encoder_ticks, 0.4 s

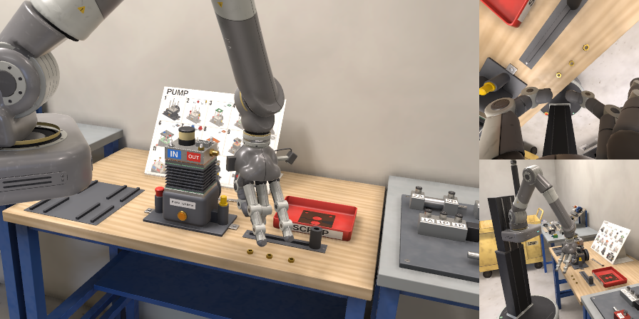R joints 19 39 21 120 -37 31 110, 514 -4 872, -1 0 -100, -7 -100 0, 21, tips 0 -24 158, 30 125 157, 0 21 161, -30 125 157. Torso joints 821. Base. Camera 46 -879 1354, 42 85 -33, 90 -43 4
2263,2489,2287,3409,1627,2405,3299,21,0,-24,158,30,125,157,0,21,161,-30,125,157,821,0,0,2048

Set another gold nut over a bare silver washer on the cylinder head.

2185,2562,2197,3390,1656,2313,3477,22,0,-24,158,30,125,157,0,21,161,-30,124,157,821,0,0,2048
